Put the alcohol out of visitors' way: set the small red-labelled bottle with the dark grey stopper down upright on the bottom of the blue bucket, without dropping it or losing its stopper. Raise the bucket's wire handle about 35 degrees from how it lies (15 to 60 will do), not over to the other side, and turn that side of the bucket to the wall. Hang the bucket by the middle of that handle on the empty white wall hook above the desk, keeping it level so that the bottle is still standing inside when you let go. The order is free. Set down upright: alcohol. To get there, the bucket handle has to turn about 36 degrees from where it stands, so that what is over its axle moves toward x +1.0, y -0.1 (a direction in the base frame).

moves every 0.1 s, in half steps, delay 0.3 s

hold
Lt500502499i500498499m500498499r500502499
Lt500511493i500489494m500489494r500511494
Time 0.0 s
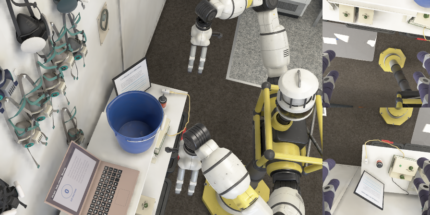C559 R569882576500600500488500401201t529383735i529616735m471616735r471384735e664830638 L548882399500600500512500599202t529617735i529383735m471383735r471617735e626830316

Lt500521485i500478487m500478487r500522487
Lt500525481i500473483m500473483r500527483
Lt500519485i500479486m500479486r500521486
hold
Lt500503496
Lt500500499
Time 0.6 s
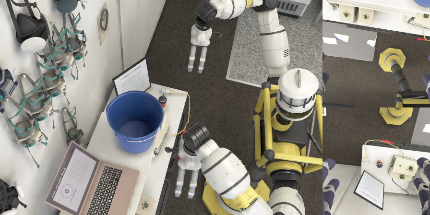C559 R569882576500600500488500401201t529383735i529616735m471616735r471384735e664830638 L548882399500600500512500599202t529644715i529356718m471356718r471644718e626830316

Rt500501500i500499500m500499500r500501500
R494514499500496500500t500512500i500488500m500488500r500512500e485516512 L497504505503502506500e496510488
R484538498500492500500e467536525 L492510513506504513500e492526471
R474564500500486500500t500510499i500489499m500489499r500511499e461542525 L485518522509508523500e500536456
R466578499500482498500t500506499i500490499m500490499r500510499e466536519 L482524529512510531500e507542447
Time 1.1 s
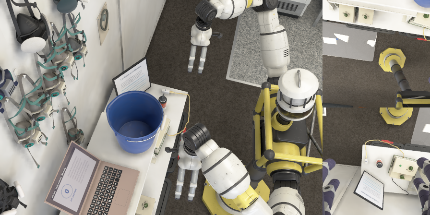C559 R569883575500600500489500401199t529387735i529612735m471612735r471388735e663831639 L548883400499600500512500599202t529647712i529352715m471352715r471648715e626831316

R465584497500480500500t500505500i500489500m500489500r500511500e468532514 L482524533515512536500e502556437
R465586495498480500500t500506500i500488500m500488500r500512500e470532514 L480524533517512538500e505558435
R463588497498480500500t500508500i500488500m500488500r500512500e470534514 L478528531517512536500
R462594499500480500500t500508500i500488500m500488500r500512500e465536513 L478528533517512536500
R459596497500480502500t500508500i500488500m500488500r500512500e465538513 L478528533517512538500
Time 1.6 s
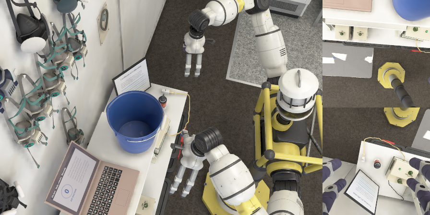C559 R561902575500600500505500400166t529401734i529593735m471593735r471407735e654840643 L542888407473596510521496598202t529647712i529352715m471352715r471648715e626841304

R459596495498478502500t500508500i500488500m500488500r500512500e465538511 L478528533519514538500
R459596497498478502500t500509500i500488500m500488500r500512500e465538509 L478530531519514538500
R459596497500478502500t500510500i500488500m500488500r500512500e465538507 L478528531517514536500
R461592497501480504500t500510500i500488500m500488500r500512500e466536505 L480528531517512534500
R461590497499480504500t500510500i500488500m500488500r500512500e466538505 L480528531517512536500
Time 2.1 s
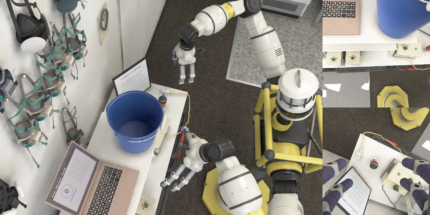C559 R551927574501600500525500403133t529415734i529574734m471574734r471426734e643850645 L535895417446581525533492594202t529647712i529352715m471352715r471648715e630852291

R461586497498480502500t500510500i500488500m500488500r500512500e468536502 L478530531517514536500
R461588497498480502500t500511500i500495500m500495500r500505500e466536501 L476532532517514538500
R459590497501480504500t500512500i500495500m500495500r500505500e466538499 L476532532517514538500
R461594497501480504500t500512500e463540497 L478532533517514538500
R463592497500480502500t500501500e463542497 L478532533517514536500
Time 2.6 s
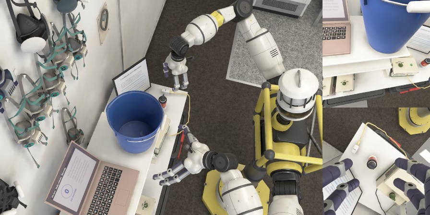C559 R541950573502600500543499410099t529432734i529557734m471557734r471443734e633860645 L528901426428557540544493589202t529647712i529352715m471352715r471648715e631865282

R461586497498480502500t500507499i500485498m500485498r500515498e467538496 L476530532515514534500
R466578499499482504500t500502500i500497500m500497500r500503500e471536496 L480528529514512532500
R472564500501486504500t500514498i500485497m500485497r500515497e479530497 L483524524512510529500
R482546498501490504500t500502501i500507501m500507501r500493501e486522498 L488520518511510523500
R490522499 L493510509
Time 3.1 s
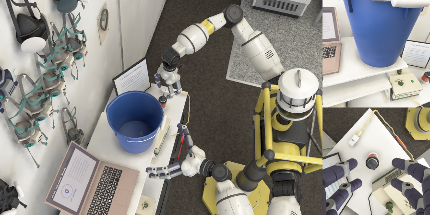C559 R531973573502600500558499419077t529444734i529547734m471547734r471453734e623870642 L522907435420528553555498584202t529647712i529352715m471352715r471648715e625881278

hold
Rt500498500 L502500500
hold
Ri500501500m500501500r500499500
hold
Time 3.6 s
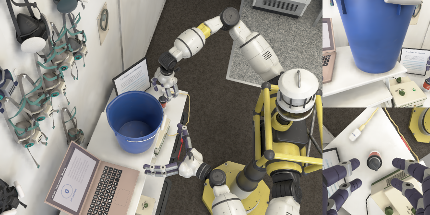C559 R528979573500600500562500422082t529446735i529553734m471553734r471446734e620873642 L520908437420517557558500581202t529647712i529352715m471352715r471648715e623888276

L500500500
hold
hold
hold
L500500500
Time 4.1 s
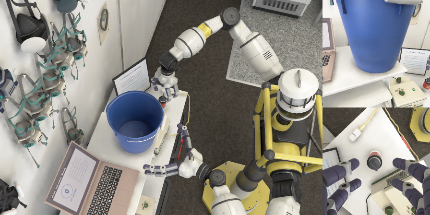C559 R528979572500600500562500421083t529445735i529554734m471554734r471446734e621873642 L520909437420518557558500581202t529647712i529352715m471352715r471648715e623889276

R500502500t500504500i500497500m500497500r500503500 L498500500
R498520502t500505500i500495500m500495500r500505500 L478508515500500502500
R499546504t500505500 L452514533503500504500
R497570506t500504500i500495500m500495500r500505500e489526506 L424524551503500506500e426498550
R497580505498500500500t500506499i500492499m500491499r500508499e488528504 L413528558503500506500
R500570500t500502500i500498500m500498500r500502500e488526504 L424524553503500506500e420524553
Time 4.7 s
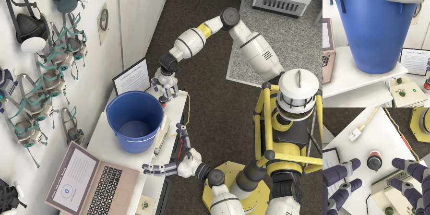C559 R528983573500600501562500421074t529450735i529550735m471550735r471450735e620875642 L516910440420516557558500581202t529647712i529352715m471352715r471648715e618888279

R502562500e491526505 L439518541e434554537
R500556500e493524505 L446512534503498504500e442568530
R500558500e490526503 L446506536e448554533
R500558502e490524501 L445502540
R500552502 L449500537
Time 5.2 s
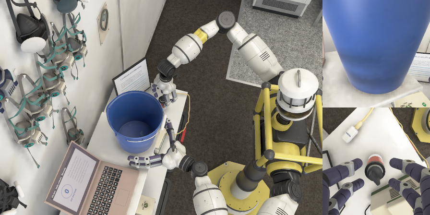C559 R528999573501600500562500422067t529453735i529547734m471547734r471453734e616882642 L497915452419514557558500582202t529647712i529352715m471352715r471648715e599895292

R500538500 L458498532
R500520500 L476500517
L491498505
hold
L502498498
